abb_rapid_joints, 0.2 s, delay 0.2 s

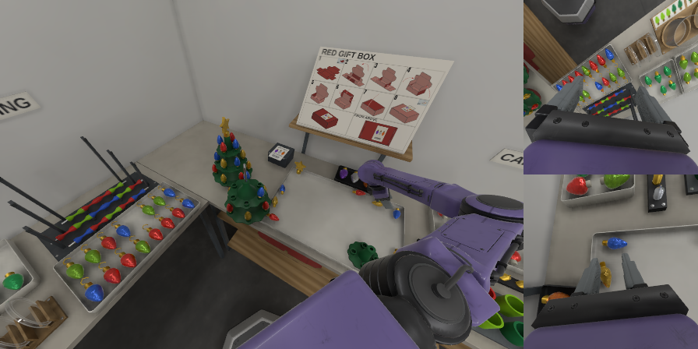R joints 99 97 54 85 -92 -103 -10, 257 -735 77, -42 -50 -75, -67 73 -11, 40. L joints 168 44 16 88 -9 -110 34, 476 401 424, 0 0 -100, 21 98 0, 94. Torso joints 752. Base. Head -28 46. Camera 122 -38 709, 61 -33 -72, -47 -88 0
T_ROB_R: MoveAbsJ [98.7,97.3,54.0,84.7,-92.1,-103.1,-10.2], vmax, fine, tool0;
T_ROB_R: g_MoveTo 40.0;
T_ROB_L: MoveAbsJ [167.8,44.1,16.3,88.5,-9.5,-110.2,34.1], vmax, fine, tool0;
T_ROB_L: g_MoveTo 94.0;
Set_torso [751.6];
Set_base [0.0,0.0,0.0];
Set_head [-27.9,46.0];

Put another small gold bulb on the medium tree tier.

T_ROB_R: MoveAbsJ [100.7,118.2,61.3,102.9,-93.9,-103.4,14.8], vmax, fine, tool0;
Set_head [-27.9,45.8];
